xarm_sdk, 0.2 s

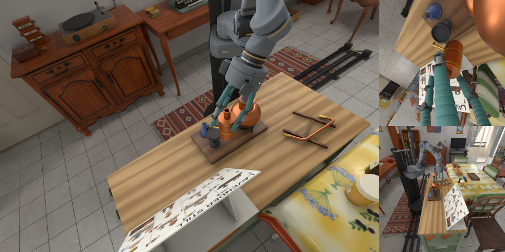R 612 -18 229, 32 -38 -87, -55 68 -50, 67. Base. Camera 989 10 722, -57 -22 -79, -15 98 -16
arm.set_servo_cartesian([612.0, -17.6, 229.2, -150.3, 0.4, -140.8])
arm.set_gripper_position(447)
base.move(0.0, 0.0, 0.0)

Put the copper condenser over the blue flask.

arm.set_servo_cartesian([601.9, -32.7, 232.2, -150.5, 0.2, -150.2])
arm.set_gripper_position(428)
base.move(-0.1, 0.1, 0.0)
